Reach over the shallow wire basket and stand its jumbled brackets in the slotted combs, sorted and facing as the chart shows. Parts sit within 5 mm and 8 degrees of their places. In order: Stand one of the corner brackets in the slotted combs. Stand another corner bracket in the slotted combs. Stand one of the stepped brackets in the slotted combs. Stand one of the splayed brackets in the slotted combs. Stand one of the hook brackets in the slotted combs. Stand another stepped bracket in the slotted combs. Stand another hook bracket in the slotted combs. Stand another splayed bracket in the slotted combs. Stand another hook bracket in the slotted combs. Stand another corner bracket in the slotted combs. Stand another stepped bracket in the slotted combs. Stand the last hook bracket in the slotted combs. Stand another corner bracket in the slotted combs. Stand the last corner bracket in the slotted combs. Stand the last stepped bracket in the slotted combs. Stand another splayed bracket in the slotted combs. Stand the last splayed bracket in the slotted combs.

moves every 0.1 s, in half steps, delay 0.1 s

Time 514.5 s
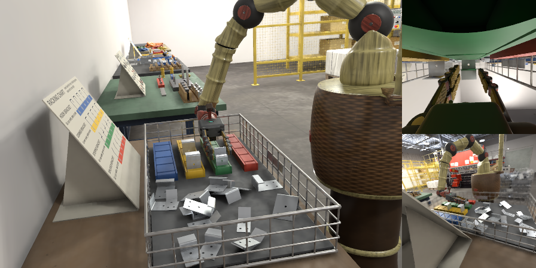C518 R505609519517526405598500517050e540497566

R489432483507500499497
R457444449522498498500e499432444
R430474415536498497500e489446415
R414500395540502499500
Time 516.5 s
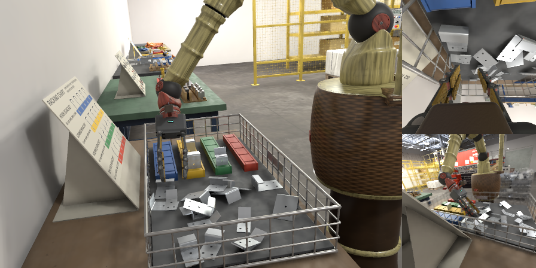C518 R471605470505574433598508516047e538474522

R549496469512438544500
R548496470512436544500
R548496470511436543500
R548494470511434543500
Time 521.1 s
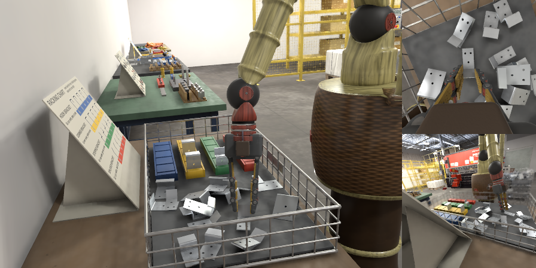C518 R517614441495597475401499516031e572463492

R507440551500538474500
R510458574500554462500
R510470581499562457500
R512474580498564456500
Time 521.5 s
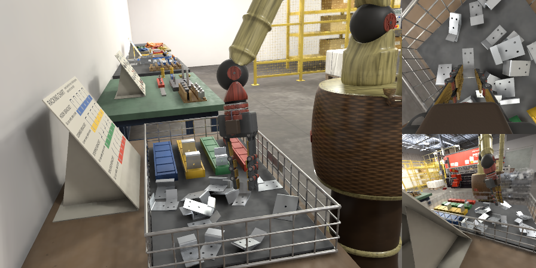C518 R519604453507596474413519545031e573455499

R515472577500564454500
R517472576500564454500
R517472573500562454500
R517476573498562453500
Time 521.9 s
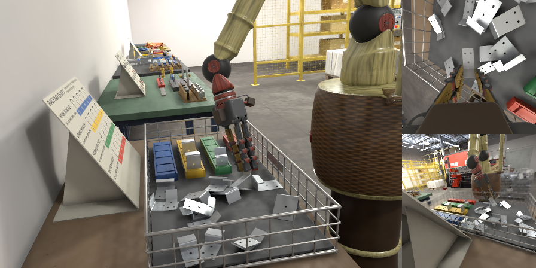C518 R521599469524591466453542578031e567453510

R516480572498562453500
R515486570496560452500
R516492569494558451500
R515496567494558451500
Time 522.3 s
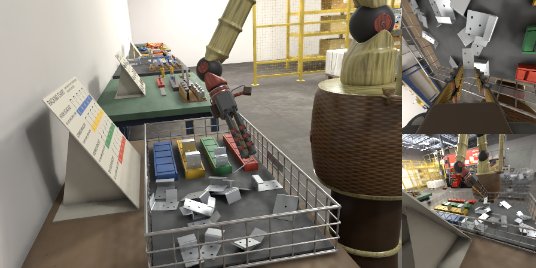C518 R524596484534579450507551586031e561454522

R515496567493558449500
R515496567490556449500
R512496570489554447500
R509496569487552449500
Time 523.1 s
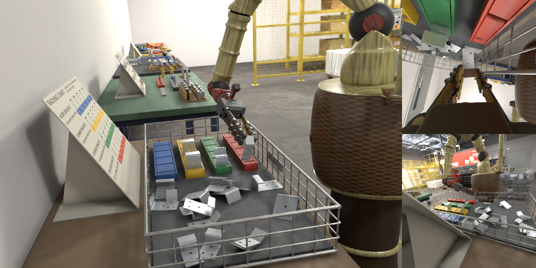C518 R528596513526541413592517536031e551470556

R504508548484528467500
R504506528491516479500
R503504510497506492500
R503500500499502498500
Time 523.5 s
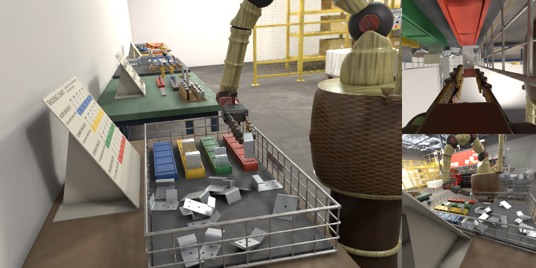C518 R529598522517527405598499518031e551481570

hold
hold
hold
hold
R501502502
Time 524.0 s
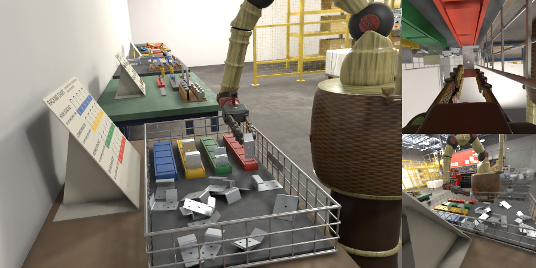C518 R529598522517527405598499517031e551482571

R501510502501500502500
R502516499
R502520499
R503522500
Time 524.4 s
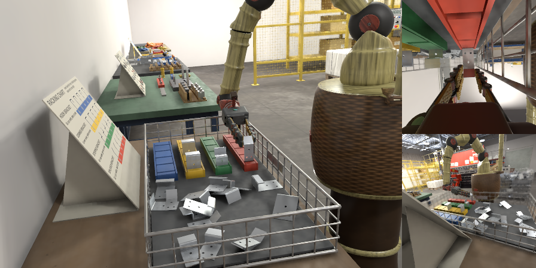C518 R529601522517527405598499518031e550483571

R503524500
R500522500
R502518499
hold
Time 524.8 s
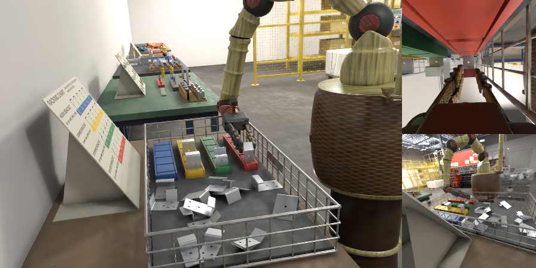C518 R528606522517527405598499518031e549489572

R503500500
hold
hold
R502498499500500500511
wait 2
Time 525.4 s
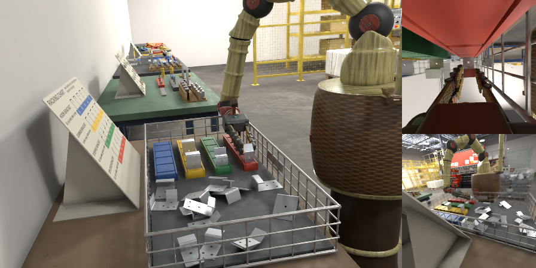C518 R529607522517527405598499517031e549490572

hold
hold
R503496500
hold
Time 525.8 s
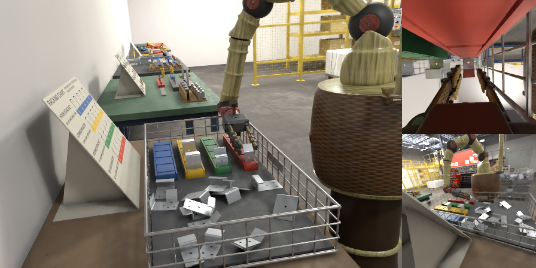C518 R529607522517527405598499517042e549490572

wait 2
R500490500
R500476500
R502452499
R503430495501494502500e514446479
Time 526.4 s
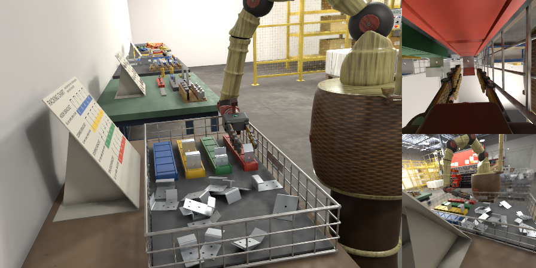C518 R528605522517527405598499517042e549488572

R507424474507474505500
R512434450510452510530
R509460434513436513500
R508484430515430516500
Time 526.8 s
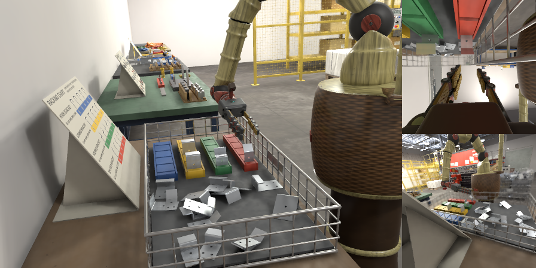C518 R530591517532532411594502534042e550474562

R509506431514428517500
R510520436514428517500
R507530438513428520500
R503532436513428523500
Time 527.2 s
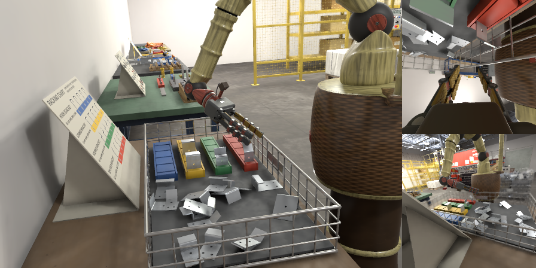C518 R531592503567547442563506577053e543472538

R500534436510430523500
R498534436510432523500
R496532440510436523500
R495528443507442522500
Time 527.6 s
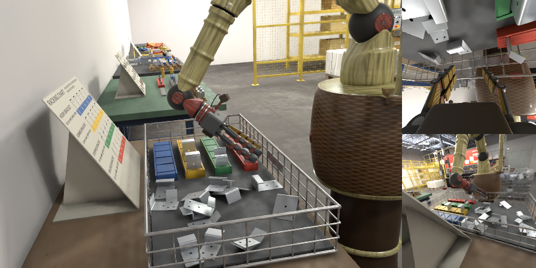C518 R531600489578562486515504599072e541474512

R498520458504458518500
R499508476503474510500
R498500491
R500498500498498501500
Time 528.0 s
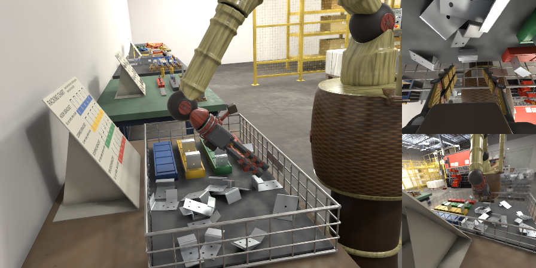C518 R530605479570570514481500598072e544475496

hold
hold
R504496499
hold
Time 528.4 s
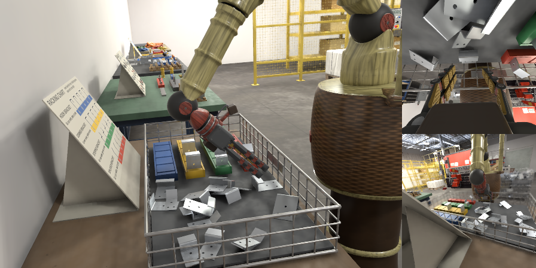C518 R529605479569571514480500598072e544475495

hold
R504496502
hold
hold
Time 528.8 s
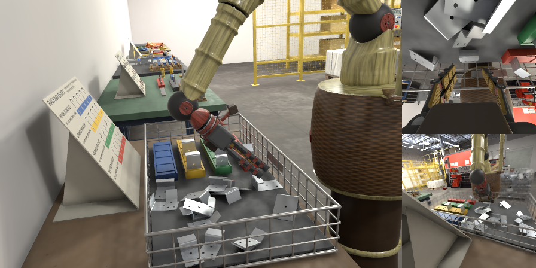C518 R530605479569571514480500598072e545475495

hold
R501508502
R501520502
R501530502
R501532502
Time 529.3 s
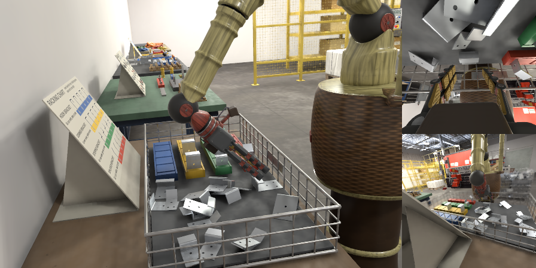C518 R530608479569571514480500598072e544477495

R501530502
R504526502500500503460
R503518500500500503460
R504510502500500500460
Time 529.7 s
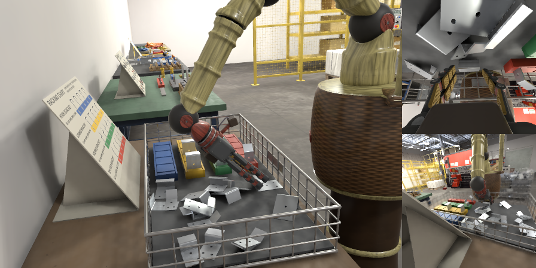C518 R529615479569571514480500598072e542482494

R501504502
hold
R501496502500500500460
R504496502500500500460
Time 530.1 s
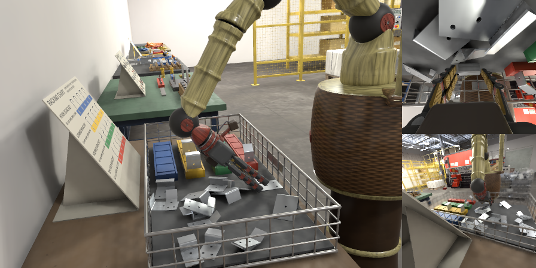C518 R529617479569571514480500598063e541484494

R503496500500500503460
R503496500500500503490
R503496500500500500490
R501498502500500500490
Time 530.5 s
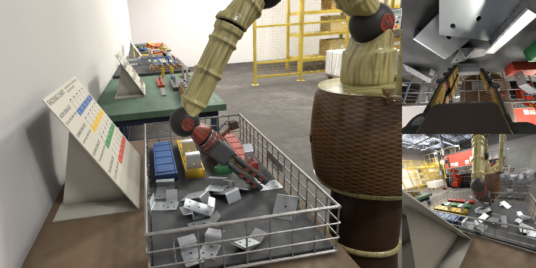C518 R530616479569571514480500598055e542484494

hold
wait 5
R502498503
hold
hold
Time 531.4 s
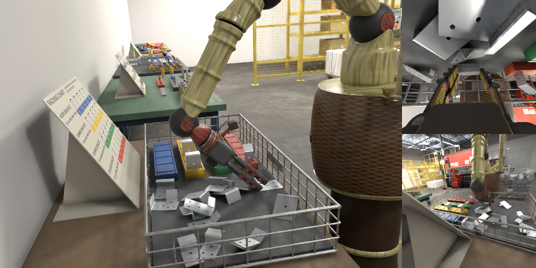C518 R529617479569571514480500598055e542484494

hold
R500488503
R495476504498500501500
R478450507490498500500
R457430516482494499500
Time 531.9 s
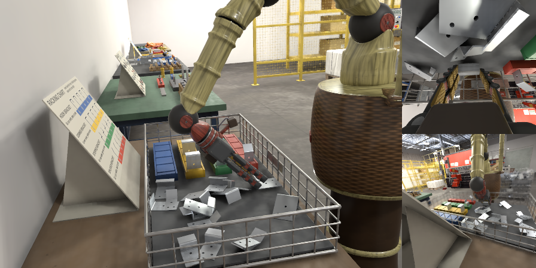C518 R528614479569571513480501598055e542482495

R429426539460488501500
R410432561441484503500
R402438575432480508500
R402440580432478513500
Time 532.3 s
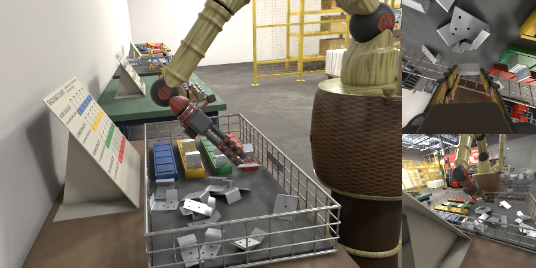C518 R512599488567574495470532590055e540475506

R405444580435476521500
R406444584437476527500
R410448589439474533500
R410456596441474539500
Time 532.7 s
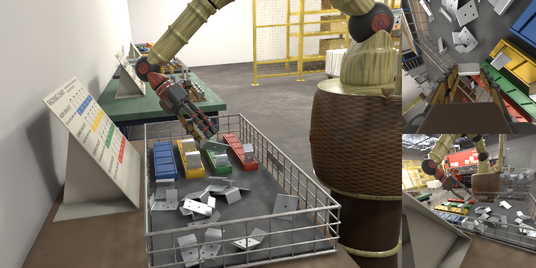C518 R490588506558575470449563559055e536473526

R411474601444474545500
R412490605447474549500
R418502609452472556500
R420506612456472560500
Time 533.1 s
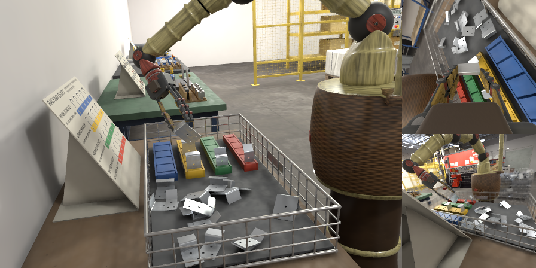C518 R471584528542575449421557520055e533478545

R426512612461474564500
R433524612467474564500
R446542593475478555500
R462554571484484544500
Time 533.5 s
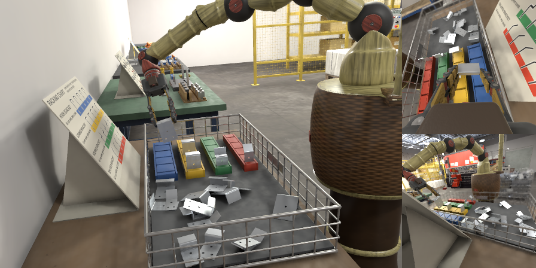C518 R454588552520573435402518490055e532491563

R479546542491492527500
R491524520497496515500
R498508504501498507500
Re502536499
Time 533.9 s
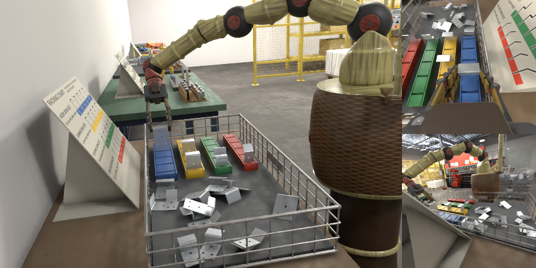C518 R449596560512571431402500483055e532505571

Re500534497
hold
hold
hold
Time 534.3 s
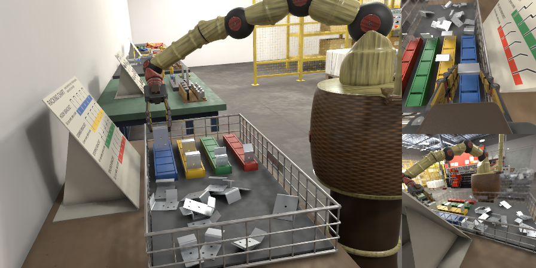C518 R449596560512572431402499482055e532506570

hold
R505494496
hold
R505494496
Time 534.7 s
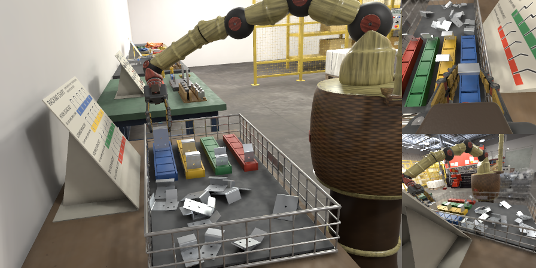C518 R450596560512572431402500482055e532506570

hold
hold
hold
R504502499
R504510499
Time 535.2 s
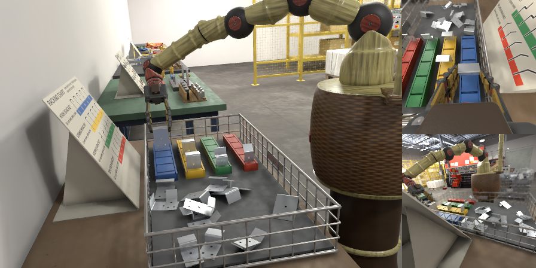C518 R450596559512572431402500482055e532506570

R504516499
R503518500
R503522500
R504524499
